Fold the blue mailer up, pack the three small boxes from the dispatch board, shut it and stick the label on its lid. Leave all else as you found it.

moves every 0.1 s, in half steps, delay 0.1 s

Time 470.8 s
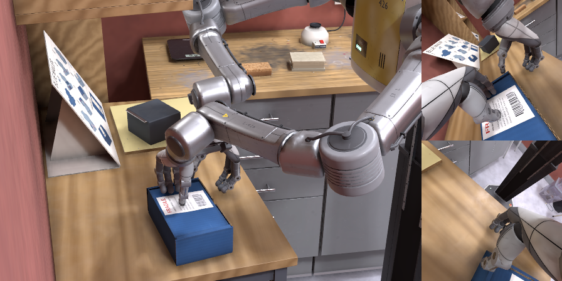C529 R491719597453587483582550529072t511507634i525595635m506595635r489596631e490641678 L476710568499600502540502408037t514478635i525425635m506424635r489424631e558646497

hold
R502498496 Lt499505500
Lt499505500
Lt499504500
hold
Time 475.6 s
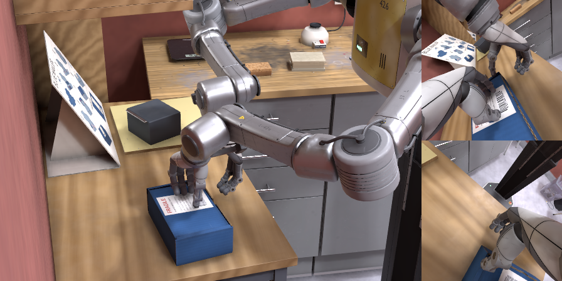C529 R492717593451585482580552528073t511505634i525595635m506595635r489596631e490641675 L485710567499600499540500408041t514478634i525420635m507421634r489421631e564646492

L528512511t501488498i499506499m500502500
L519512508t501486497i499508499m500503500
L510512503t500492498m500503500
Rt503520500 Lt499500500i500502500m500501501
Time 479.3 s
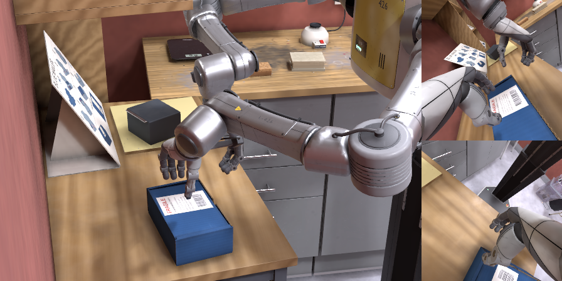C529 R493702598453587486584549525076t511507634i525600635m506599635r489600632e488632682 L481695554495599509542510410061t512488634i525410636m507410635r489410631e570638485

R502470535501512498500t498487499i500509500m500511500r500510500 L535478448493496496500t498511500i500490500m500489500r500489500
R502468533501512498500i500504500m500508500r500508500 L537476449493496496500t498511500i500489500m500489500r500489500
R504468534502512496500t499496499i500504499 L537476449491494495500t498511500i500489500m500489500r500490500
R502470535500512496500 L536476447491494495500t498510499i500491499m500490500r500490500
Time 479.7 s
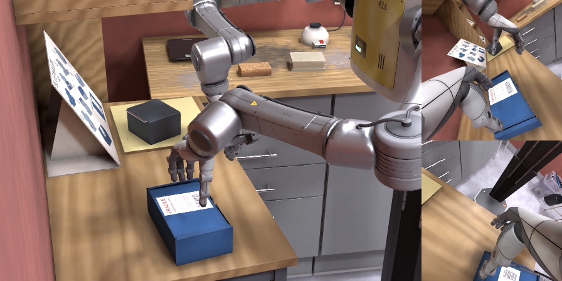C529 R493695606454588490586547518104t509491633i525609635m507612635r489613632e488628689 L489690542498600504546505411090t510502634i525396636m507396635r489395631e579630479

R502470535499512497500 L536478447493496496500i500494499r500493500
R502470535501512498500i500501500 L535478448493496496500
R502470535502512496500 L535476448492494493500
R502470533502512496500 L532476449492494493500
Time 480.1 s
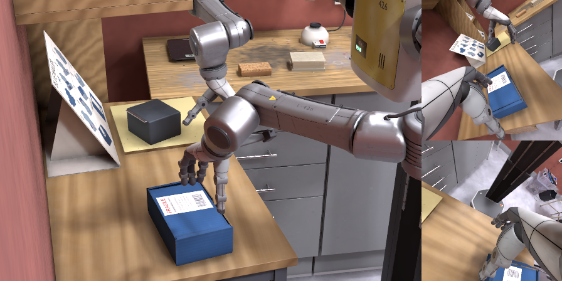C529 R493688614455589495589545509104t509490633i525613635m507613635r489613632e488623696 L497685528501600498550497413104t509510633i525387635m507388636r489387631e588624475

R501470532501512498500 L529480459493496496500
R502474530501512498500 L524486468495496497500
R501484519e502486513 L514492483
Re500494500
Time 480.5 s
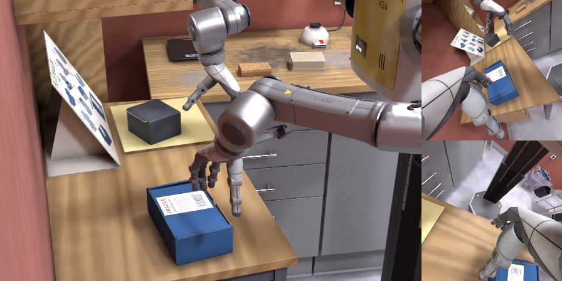C529 R493683619456590499590544502104t509490633i525613635m507613635r489613632e489619702 L502682521503600494552494415104t509510633i525387635m507388636r489387631e594620473

hold
hold
hold
L503496504
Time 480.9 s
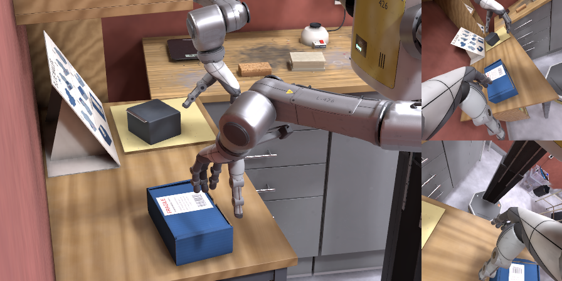C529 R493683619456590499590544502104t509490633i525613635m507613635r489613632e489619701 L502682521503600494552493415104t509510633i525387635m507388636r489387631e594620473

hold
hold
R502500505
hold
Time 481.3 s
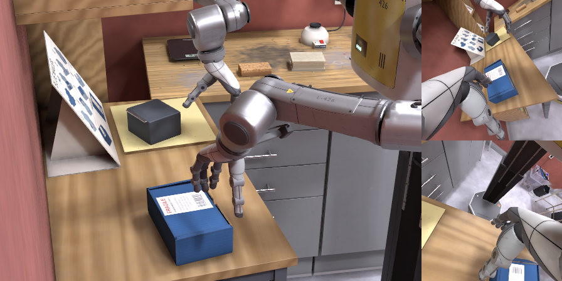C529 R493683619456590499590544502104t509490633i525613635m507613635r489613632e489619702 L502682521503600494552493415104t509510633i525387635m507388636r489387631e594620473

hold
R503498504
hold
hold
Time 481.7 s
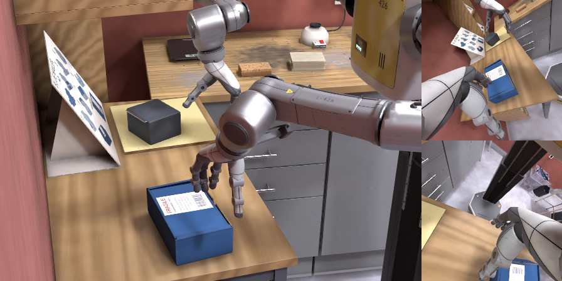C529 R493683620456590499590544502104t509490633i525613635m507613635r489613632e489619702 L502682521503600494552493415104t509510633i525387635m507388636r489387631e594620473

hold
hold
hold
hold
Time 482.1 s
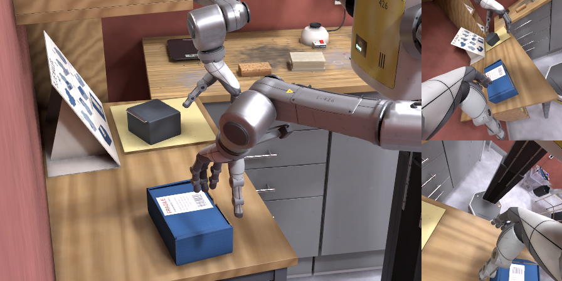C529 R493683620456590499590544502104t509490633i525613635m507613635r489613632e489619702 L502682521503600494552493415104t509510633i525387635m507388636r489387631e594620473

done
